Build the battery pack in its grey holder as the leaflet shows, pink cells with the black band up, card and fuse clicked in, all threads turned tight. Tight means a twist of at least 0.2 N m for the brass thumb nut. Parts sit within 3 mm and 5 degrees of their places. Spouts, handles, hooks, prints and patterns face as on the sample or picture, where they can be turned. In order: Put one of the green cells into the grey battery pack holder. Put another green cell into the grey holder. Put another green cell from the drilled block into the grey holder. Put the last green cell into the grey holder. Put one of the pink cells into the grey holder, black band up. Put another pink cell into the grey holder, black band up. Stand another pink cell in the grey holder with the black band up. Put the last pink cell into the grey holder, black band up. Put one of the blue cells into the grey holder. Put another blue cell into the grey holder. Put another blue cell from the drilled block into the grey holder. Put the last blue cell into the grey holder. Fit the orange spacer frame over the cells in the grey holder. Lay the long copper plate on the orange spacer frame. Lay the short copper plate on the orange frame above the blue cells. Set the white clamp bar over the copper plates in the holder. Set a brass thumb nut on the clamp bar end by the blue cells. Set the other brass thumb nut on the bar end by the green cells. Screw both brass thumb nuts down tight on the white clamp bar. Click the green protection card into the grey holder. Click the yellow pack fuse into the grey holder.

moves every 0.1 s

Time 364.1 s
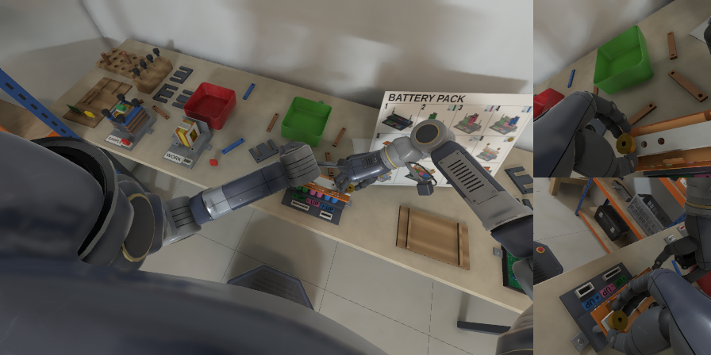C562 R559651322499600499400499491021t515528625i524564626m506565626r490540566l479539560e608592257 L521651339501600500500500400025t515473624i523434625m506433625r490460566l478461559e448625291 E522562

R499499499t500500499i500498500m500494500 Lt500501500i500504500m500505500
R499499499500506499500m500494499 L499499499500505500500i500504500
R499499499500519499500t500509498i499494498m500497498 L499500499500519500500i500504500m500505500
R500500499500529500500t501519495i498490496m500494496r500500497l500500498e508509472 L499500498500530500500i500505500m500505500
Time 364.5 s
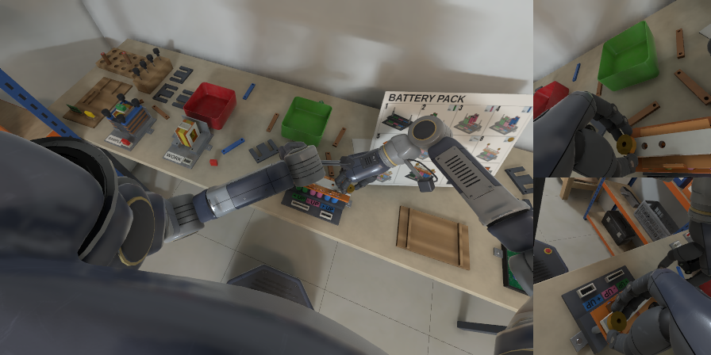C562 R559651322500600499400500496019t515528624i524563626m506561626r490540566l479539560e609593256 L521651339500600500496500400022t515475624i523438625m506438625r490460566l478461559e448625290 E522562

R500500498501537500500t503527491i498487495m499491495 L500500498500537500500t500499500i501500500m500501500e479503481
R500499498501540499500t504520494i498490497m499492497l501500497 L500500498500541500500t501489498i499505498m500504498r500500499l501500499
R499499499500541500500t505520494i498489497m499492497r500500497l501501497 L500500497500542500500t502480495i498509497m499507496r500500497l501500497e478497498
R499500499500542500500t506522493i497488496m500490496 L500500498500542499500t502475492i498513496m499511495
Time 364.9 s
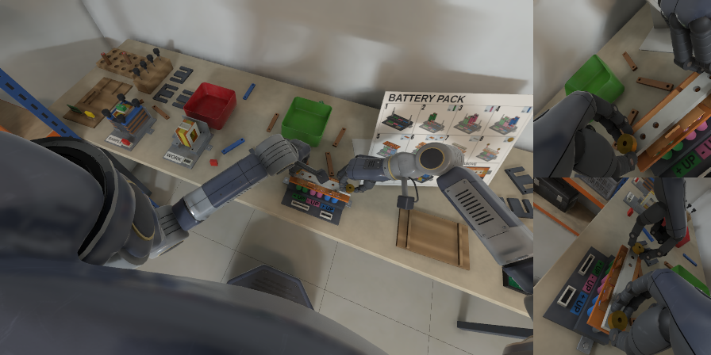C562 R559651323500600499414501552017t513530624i524562626m506562625r490540563l479539557e611597240 L521651339500600500441500419018t515471624i524438625m506440625r490460565l479461558e439626285 E522562

R499500499500542500500t506525491i497486495m500489495r500500497l500500498 L500499498500542499500i498513495r500500497
R499500499500541500500t506526491i497485495r500501497l500500498 L500499498500541500500t502476492i498514495m500512495r500500497l501500498
R498500499500541500500l500500498 L500500498500541500500t502480494i498512496m500510496l501499498
R498499499500542500500r500501497l500501498 L499500498500542500500t502478492i498513495m500511495r500500497l500499498
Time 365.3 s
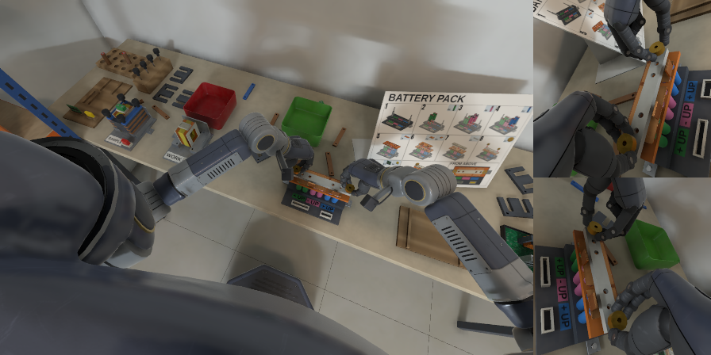C562 R559651323500600500461500592016t514530624i524562626m506561625r490540559l479540554e606605230 L521651339500600500405500470016t515471624i524439625m506441625r490460561l479461555e429618298 E522562

R499499499500542500500 L499499498500542499500t502476491m500511495r500500497l500500498
R499500499500542499500t505526490r500501498l500501498 L499500499499542499500l500500498
R499500499499542499500 L499499499499541500500i497513496r500499497l500499498
R499499499499542499500e464520517 L499499498500541500500e519477533
